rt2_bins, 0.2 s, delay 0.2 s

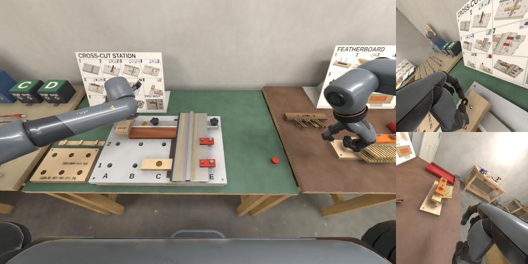R 401 -467 196, -1 -1 -100, -40 -92 1, 22, tips 17 20 108, 26 73 109, 6 44 75, -13 40 67. L 584 347 118, 1 1 -100, -35 -94 -1, 3, tips 17 -31 107, 25 -57 109, 6 -44 68, -13 -42 60. Base. Head 0 53. Camera 124 0 625, 60 0 -80, 0 -100 0

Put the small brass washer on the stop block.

0 128 128 128 128 128 128 196 128 128 128 128 128 128 128 128 128 128 128 128 128 128 127 128 128 128 255 128 128 128 128 129 128 128 128 128 128 128 128 128 128 128 128 128
